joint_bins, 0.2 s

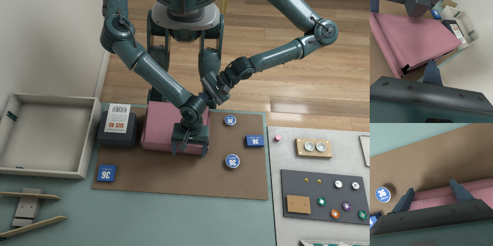R joints 91 -7 -115 53 -90 63 65, 590 50 63, 30 -1 -95, -4 -100 0, 90. L joints 53 56 -77 124 -123 30 36, 419 59 99, 38 -73 -57, -65 -65 40, 0. Torso joints 383. Base. Camera 888 41 926, -43 -1 -90, -6 100 2

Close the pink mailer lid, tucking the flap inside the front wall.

132 130 129 133 128 130 130 207 118 134 129 136 123 120 131 51 128 128 128 128
